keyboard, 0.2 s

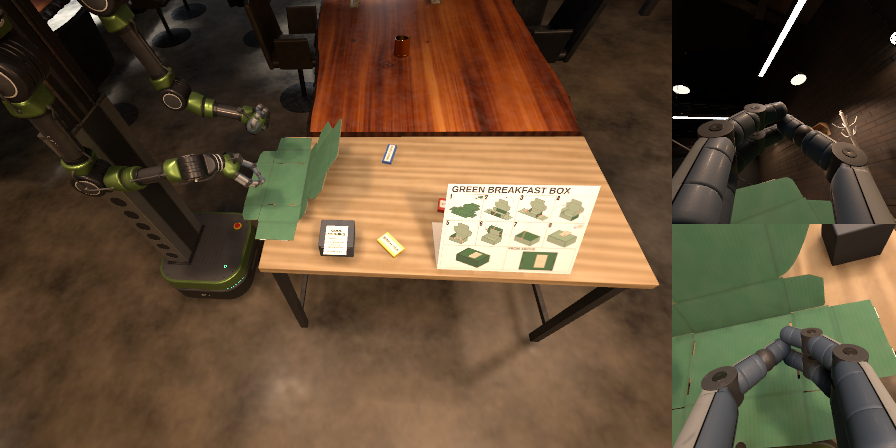R -338 863 803, 74 67 -2, -14 12 -98, 0, tips 0 -3 145, 12 5 146, -12 6 146. L -332 727 1004, 41 -77 -50, -49 28 -83, 0, tips 0 2 144, 12 -6 146, -12 -6 146. Base. Camera 1817, -6 82 56, 100 7 0

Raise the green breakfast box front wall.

R> d13 f19 w12 i1 q3 j5 L> a21 f29 s6 k3 q1 j8
